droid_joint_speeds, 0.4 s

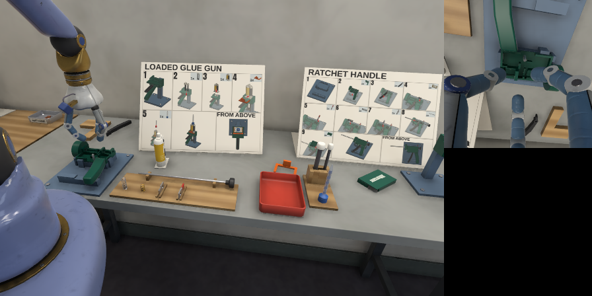R joints -33 22 -34 120 18 42 -71, 444 22 103, 1 0 -100, 53 85 0, 39, tips 0 -26 146, 24 14 146, -25 14 146. Torso joints 475. Base. Camera -222 -314 443, 86 -5 -50, -4 -100 2

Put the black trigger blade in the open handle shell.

[-0.11, 0.47, -0.29, -0.57, 0.43, 0.31, 1.22, 0.78, 0.000, 0.009, -0.001, -0.010, -0.005, -0.002, 0.011, -0.005, -0.002, 0.001, 0.000, 0.000, 0.000]
